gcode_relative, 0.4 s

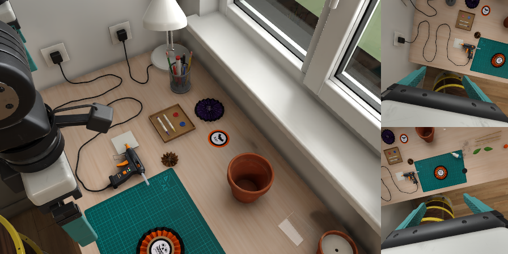R 538 -256 473, 0 0 -100, 0 -100 0, 110. L 548 227 403, 4 0 -100, 0 -100 0, 107. Camera 590 -518 923, 30 52 -80, 87 -50 0

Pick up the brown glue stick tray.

T2 G91 G1 X50.6 Y-40.6 Z-61.8 A-0.1 B-8.5 C0.1 S92.0
